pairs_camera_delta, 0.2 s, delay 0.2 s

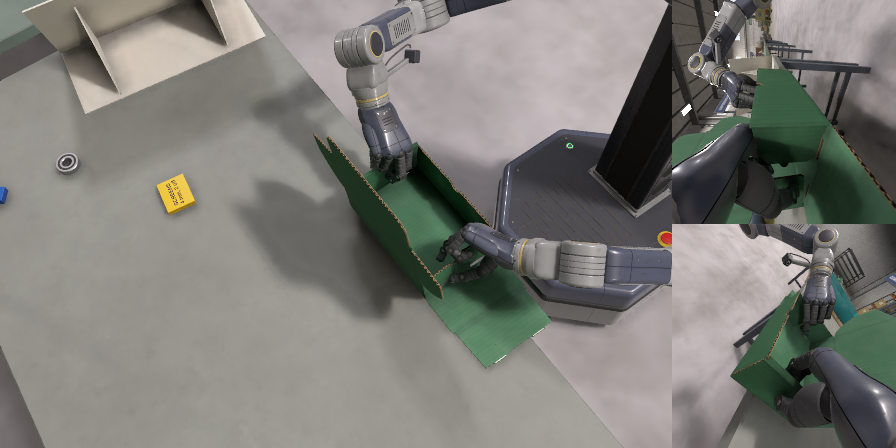R 96 -105 1339, -8 59 80, 54 71 -46, 3, tips 16 44 123, 23 62 123, 7 62 122, -10 43 55, -22 42 51. L 197 74 1250, -66 53 53, 45 85 -28, 14, tips 15 -26 124, 15 -68 125, 6 -43 72, -10 -41 63, -22 -40 56. Base. Camera 1989, -8 -46 -88

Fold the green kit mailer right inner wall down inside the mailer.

R: position x=+3 y=+13 z=+20 rotation rx=+1.7 ry=+0.5 rz=-0.5 grip=-3 thumb thumb_x=+5 thumb_y=+38 thumb_z=-24 index index_x=-2 index_y=-13 index_z=-4 middle middle_x=-1 middle_y=-15 middle_z=-7 ring ring_x=+0 ring_y=+0 ring_z=+1 little little_x=+1 little_y=-1 little_z=+1 | L: position x=-2 y=+2 z=+1 rotation rx=+0.1 ry=+0.0 rz=+0.0 grip=-4 thumb thumb_x=+0 thumb_y=-2 thumb_z=+1 index index_x=+0 index_y=+2 index_z=+0 middle middle_x=+0 middle_y=-1 middle_z=+8 ring ring_x=+0 ring_y=+0 ring_z=+2 little little_x=+1 little_y=+0 little_z=+3 | base forward=+0 left=+0 turn_left=+0.0
